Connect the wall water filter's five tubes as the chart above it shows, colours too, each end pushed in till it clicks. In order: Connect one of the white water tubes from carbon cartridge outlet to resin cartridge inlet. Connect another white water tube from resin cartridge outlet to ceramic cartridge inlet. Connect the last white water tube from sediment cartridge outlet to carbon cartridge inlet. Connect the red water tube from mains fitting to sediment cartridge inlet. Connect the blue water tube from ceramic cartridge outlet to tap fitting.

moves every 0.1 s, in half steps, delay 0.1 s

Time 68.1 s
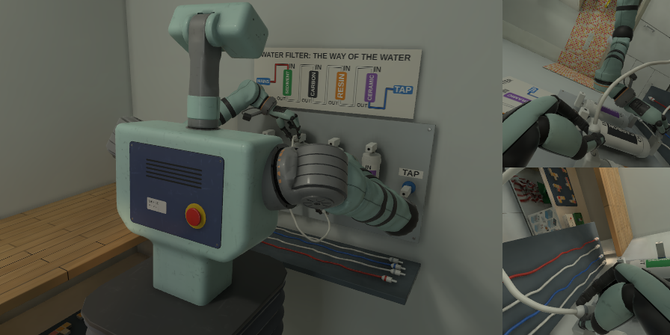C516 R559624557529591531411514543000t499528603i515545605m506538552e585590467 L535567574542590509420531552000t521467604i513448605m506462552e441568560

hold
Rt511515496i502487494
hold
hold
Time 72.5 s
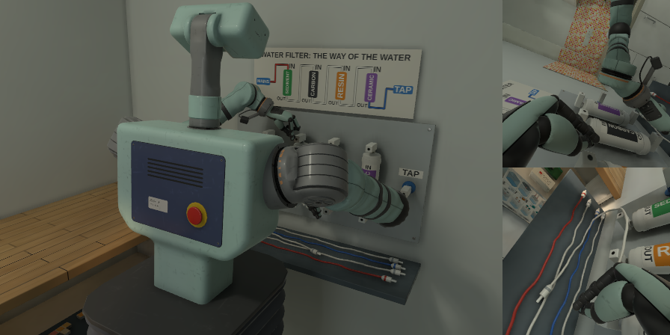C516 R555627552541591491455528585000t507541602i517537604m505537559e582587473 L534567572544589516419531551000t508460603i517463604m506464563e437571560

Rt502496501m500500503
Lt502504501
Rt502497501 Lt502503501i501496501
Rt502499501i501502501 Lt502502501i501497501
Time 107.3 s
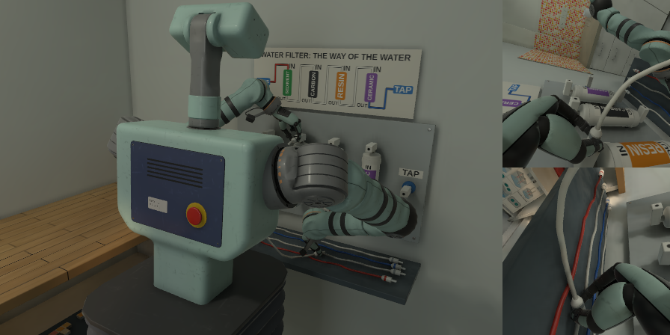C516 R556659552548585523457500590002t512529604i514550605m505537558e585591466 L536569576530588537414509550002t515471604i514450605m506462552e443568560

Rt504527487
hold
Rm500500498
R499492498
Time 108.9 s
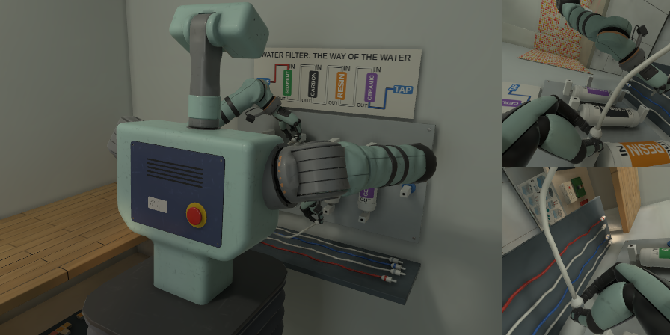C516 R554628548549584523428524565002t513529604i513550605m505537553e593559471 L536569576530588537414509550002t515471604i514450605m506462552e443568560

R510486517486476492500
R511492519490484494500
R512494521495490499500
R509496516497496499500
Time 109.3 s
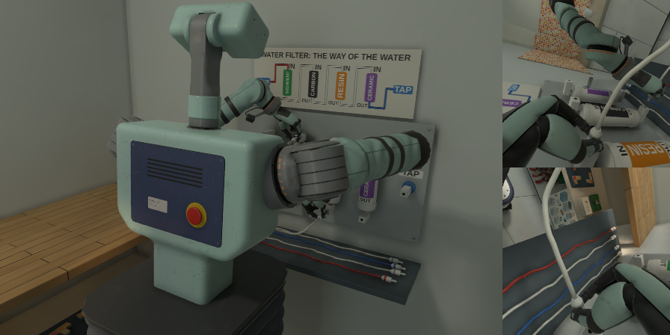C516 R557626552549584524420533550002t513529604i513550605m505537553e591553475 L536569576530588537414509550002t515471604i514450605m506462552e443568560

hold
hold
hold
hold
hold
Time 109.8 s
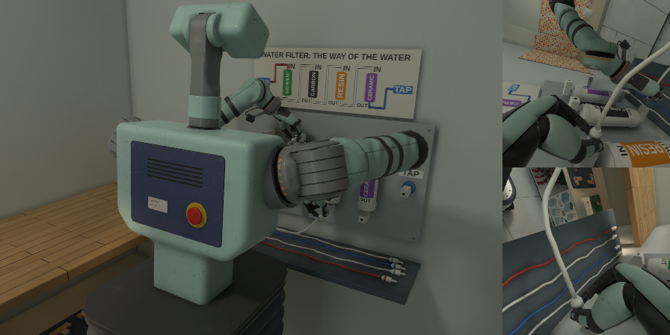C516 R558626554550584523419534549002t513529604i513550605m505537553e590553476 L536569576530588537414509550002t515471604i514450605m506462552e443568560

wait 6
R500498504500498500500
R503498510
R507498512502498499500
R506498510
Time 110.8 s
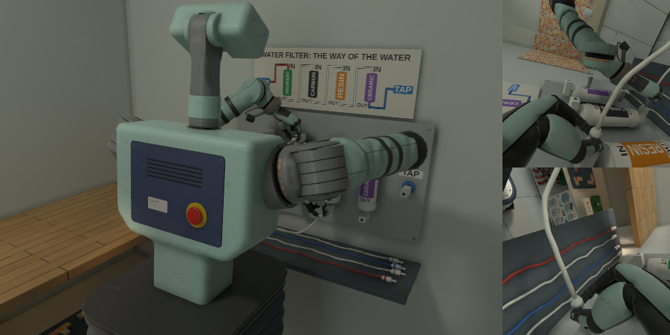C516 R558626555549584524419534548002t513529604i513550605m505537553e590554477 L536569576530588537414509550002t515471604i514450605m506462552e443568560

R506498510500498500500
R506498510 Li506531482
R506496510
R506496510
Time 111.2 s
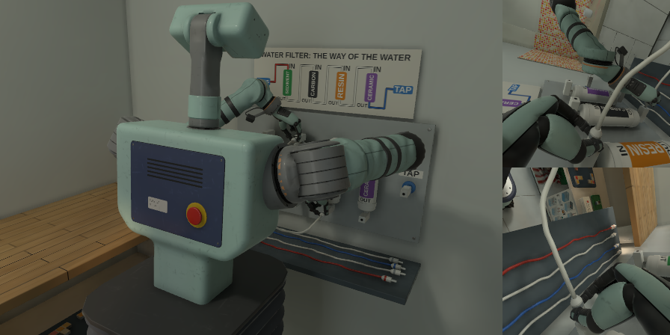C516 R560626558549584525418534547002t514529604i513550605m505537553e588554478 L536569576530588537414509550002t515471604i514450605m506462552e443568560

R507498508
hold
hold
hold
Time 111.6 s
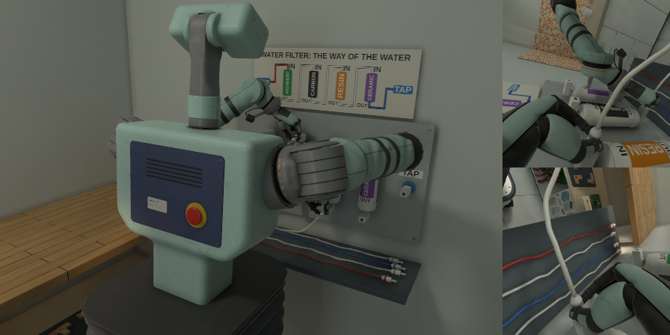C516 R560626559549584525418534547002t515529604i513550605m505537553e588555478 L536569576530588537414509550002t515471604i514450605m506462552e443569560

hold
hold
R507498505t501529485i506471484m500501499
R510498510t501531484i506470482
R514498513504500502500
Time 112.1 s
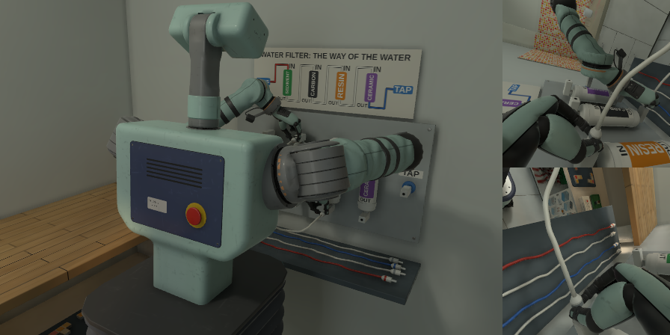C516 R560626559549584525418534547002t515529604i514550605m505538552e588555478 L536569575530588537414509550002t515471604i514449605m506462552e443569560

R516498512506500506500i506469482
R516500512511502515500
R515500510513502522500
R515500505513500522500t502532483
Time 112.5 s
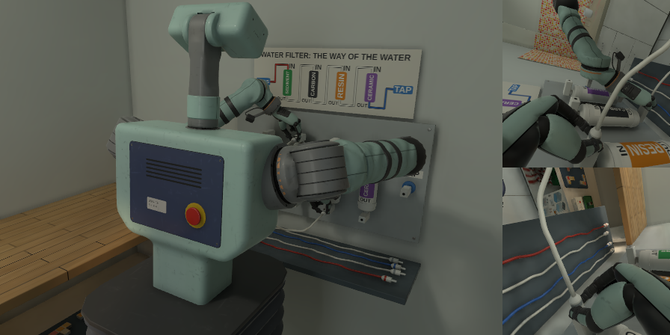C516 R561626561540587530415522549002t516529604i514550605m505538552e591558475 L536569575530588537414509550002t515471604i514450605m506462552e444569560

R514500508513500518500
R510502510503500501500 L500498500500500500500
R507502512492502482500 Lt504465480
R505502513487502473500
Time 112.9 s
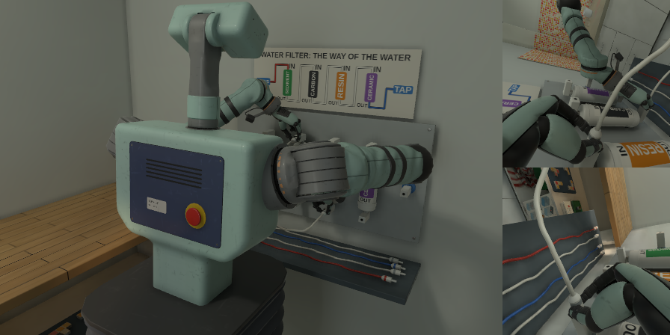C516 R562626561536587532414517549002t517529604i514550605m505538552e592560473 L536569575530588537414509550002t514471604i513450605m506462552e443569560

R505502509487500473500
R501502502490500483500
R498500497496502493500
R500500496
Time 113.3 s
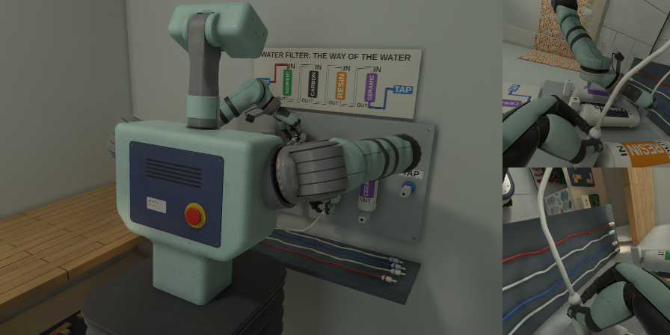C516 R561626561549584525418534546002t518528604i513549604m505538552e588556479 L536569576531588537414509550002t515471604i513449605m506462552e443569560

hold
L500498500
hold
R501500497t500525489i504477488 Lt502473487i504525488
R500500496t500509497i501492497 L499498498t500490497i501509497
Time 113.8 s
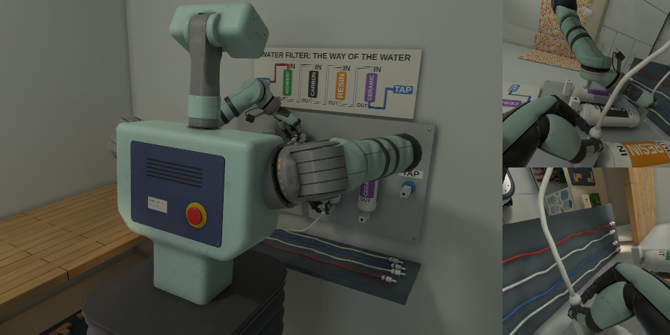C516 R561626561549584525418534547002t517528604i513549604m505538552e588555479 L536569576530588537414509550002t515471604i514449605m506462552e443569560

R499500494t500499500i500501500 L498498497t500501500i500499500
Rt500499500 Lt500501500
R497498495t501498500i500501500 L498498497t500502500i500499500
Rt501498500i500501500 Lt500502500i500498500
